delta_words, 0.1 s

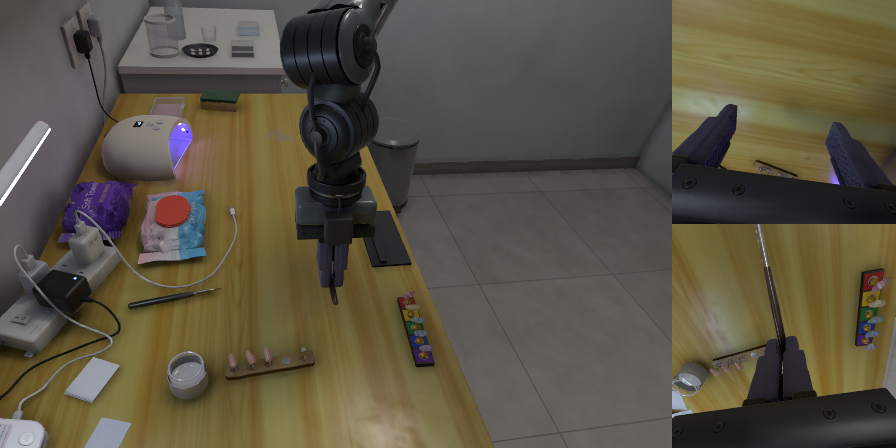R 24 437 433, 2 99 -12, 99 0 12, 7. L 70 424 51, -12 99 -2, 16 0 -99, 94. Base. Camera 540, 4 63 78, 100 -7 0

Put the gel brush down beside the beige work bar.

R left 19 up 1 away 2 tipaway 2 ccw 16 tipleft 1 open 1 L right 0 tipaway 0 B500500500
